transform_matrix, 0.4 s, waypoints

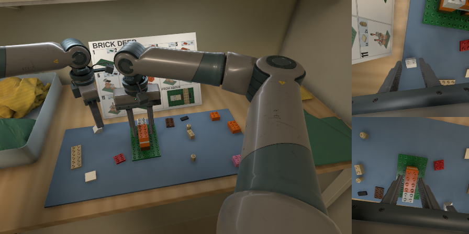R 595 -118 80, 0 0 -100, -11 99 0, 44. L 691 51 59, 0 0 -100, -92 -39 0, 48. Camera 94 -183 585, 74 -7 -67, -10 -100 -1
right matrix: -0.994 -0.110 0.002 0.595 -0.110 0.994 0.000 -0.118 -0.002 0.000 -1.000 0.080; gripper: 0.044
left matrix: 0.387 -0.922 -0.001 0.691 -0.922 -0.387 -0.001 0.051 0.000 0.002 -1.000 0.059; gripper: 0.048

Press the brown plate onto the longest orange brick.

right matrix: -0.994 -0.106 0.000 0.602 -0.106 0.994 0.000 -0.125 0.000 0.000 -1.000 0.107
left matrix: 0.387 -0.922 -0.002 0.691 -0.922 -0.387 0.000 0.051 0.000 0.002 -1.000 0.058
